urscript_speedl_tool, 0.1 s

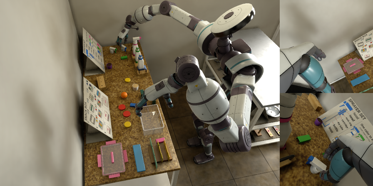R -215 1312 1929, -14 98 15, -73 0 -68, 44, tips 22 26 153, 34 90 155, 9 91 154. L 46 764 623, 0 100 0, 98 0 21, 119, tips 21 14 152, 30 -130 154, 6 -130 154. Base. Camera 1398, -2 73 68, 100 3 0

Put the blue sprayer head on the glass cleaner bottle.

speedl(in_tool([0.017, 0.002, 0.080, 0.00, 0.00, 0.00]), a=5) # right
rq_move(160) # right
set_thumb([0.000, 0.000, 0.000]) # right
set_index([0.000, 0.000, 0.000]) # right
set_middle([0.000, 0.000, 0.000]) # right
speedl(in_tool([0.000, 0.000, 0.000, 0.00, 0.00, 0.00]), a=5) # left
rq_move(0) # left
set_thumb([0.000, 0.000, 0.000]) # left
set_index([0.000, 0.000, 0.000]) # left
set_middle([0.000, 0.000, 0.000]) # left
set_base([0.000, 0.000, 0.00])
